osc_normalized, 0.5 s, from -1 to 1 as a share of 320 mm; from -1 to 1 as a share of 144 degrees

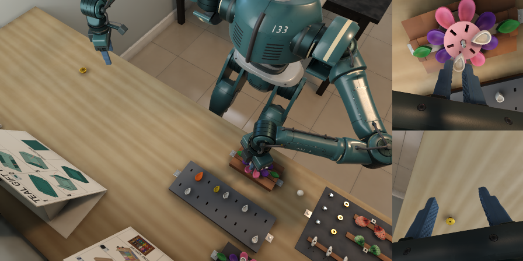R 361 -480 158, 1 0 -100, 77 64 1, 62. L 389 186 76, 1 0 -100, 49 87 0, 16. Base. Camera 806 255 962, -40 -29 -87, -59 81 1

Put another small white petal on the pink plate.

[0.000, 0.000, 0.000, 0.000, 0.000, 0.000, -0.12, 0.001, 0.001, -0.025, 0.000, 0.000, 0.000, 0.78, 0.000, 0.000, 0.000]
